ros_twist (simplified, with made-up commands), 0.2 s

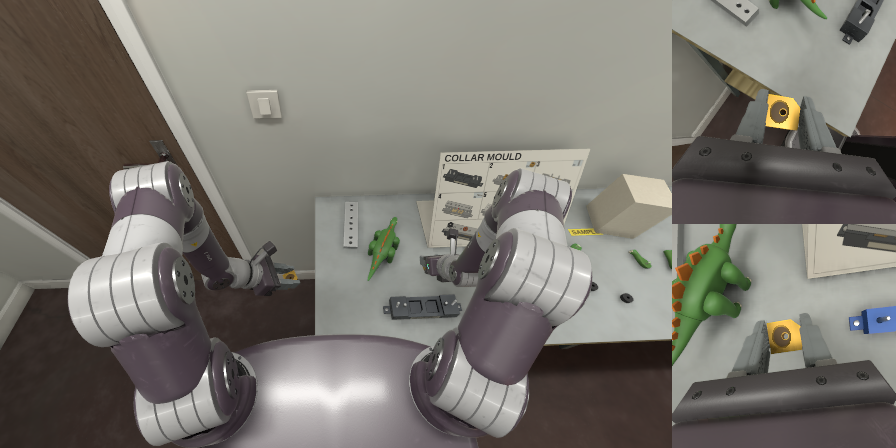R 432 -309 103, 58 5 -81, 7 -100 -1, 37. L 364 114 155, 26 -63 -73, -92 -39 1, 37. Base. Camera 15 -3 919, 57 -2 -82, -3 -100 0

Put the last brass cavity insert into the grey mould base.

right_twist: {linear: {x: 0.001, y: 0.000, z: 0.107}, angular: {x: 0.00, y: 0.00, z: 0.00}}
right_gripper: {position: 0.001}
left_twist: {linear: {x: -0.086, y: -0.060, z: -0.047}, angular: {x: 0.00, y: 0.01, z: -0.65}}
left_gripper: {position: 0.027}
cmd_vel: {linear: {x: 0.000, y: 0.000}, angular: {z: 0.00}}
